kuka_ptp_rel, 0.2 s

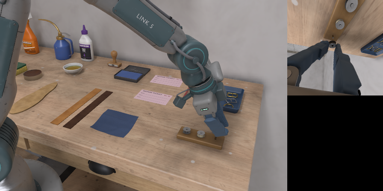R joints 6 16 114 -1 22 32, 610 -59 62, 48 -5 -88, 53 81 24, 19. Torso joints 61. Camera 201 -551 493, 30 82 -49, 94 -35 -1

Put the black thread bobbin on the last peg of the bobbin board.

PTP_REL {A1 -0.17, A2 0.15, A3 0.28, A4 -0.21, A5 -0.42, A6 0.35}
GRIP(0.0)
